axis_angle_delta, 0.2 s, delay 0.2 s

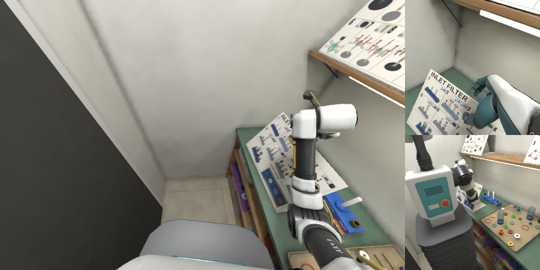R 498 -390 318, 33 9 -94, 42 -90 6, 46, tips 15 16 124, 23 77 126, 6 78 125, -10 40 66, -22 39 59. Base. Head 5 47. Camera 71 3 724, 68 6 -73, 9 -100 0

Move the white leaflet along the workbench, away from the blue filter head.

position: 1.2 -2.4 -1.4; rotation: 0.34 -0.16 -0.93 13.1; thumb: 0.0 0.0 0.0; middle: 0.0 0.0 0.0; little: 0.0 0.0 0.0
base: 0.0 0.0 0.0
